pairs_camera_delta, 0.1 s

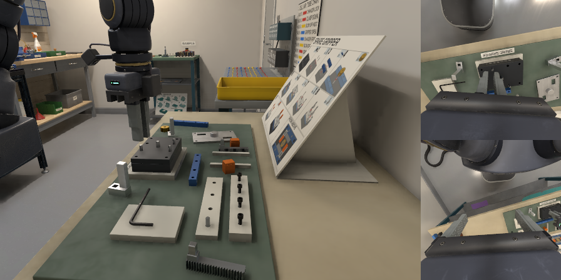R -373 -123 181, 1 93 36, 31 -34 89, 110. L -137 -14 533, 1 93 35, 34 -34 88, 13. Base. Camera 266, -1 -93 -36

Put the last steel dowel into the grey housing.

R: position x=+0 y=+0 z=+0 rotation rx=+0.0 ry=+0.0 rz=-0.1 | L: position x=+24 y=-2 z=-39 rotation rx=+0.0 ry=+0.0 rz=+0.1 grip=+7 | base forward=+0 left=+0 turn_left=+0.0
